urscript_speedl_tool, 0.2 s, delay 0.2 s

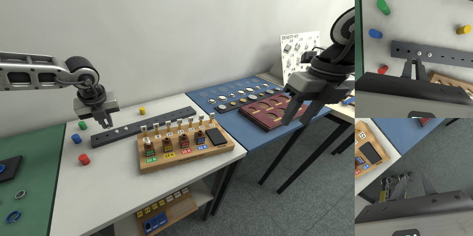R 308 238 287, 0 100 0, 100 0 4, 40. L -248 336 381, -9 97 21, 92 0 40, 11. Base. Camera 1239, 0 63 78, 100 0 0

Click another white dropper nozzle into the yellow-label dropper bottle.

speedl(in_tool([0.000, 0.000, 0.000, 0.00, 0.00, 0.00]), a=5) # right
rq_move(162) # right
speedl(in_tool([-0.125, 0.190, -0.063, -0.09, -0.03, 0.50]), a=5) # left
rq_move(255) # left
set_base([0.000, 0.000, 0.00])
